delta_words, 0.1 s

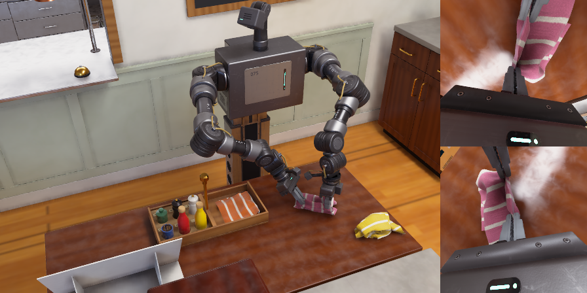R 274 1233 1365, 58 76 -30, -46 0 -89, 3. L 364 1217 1318, 0 100 0, 46 0 89, 3. Base. Camera 1272, -3 57 82, 100 4 0

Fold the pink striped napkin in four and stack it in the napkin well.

R left 5 down 2 near 9 open 1 L left 5 down 2 near 9 open 1 B500500500
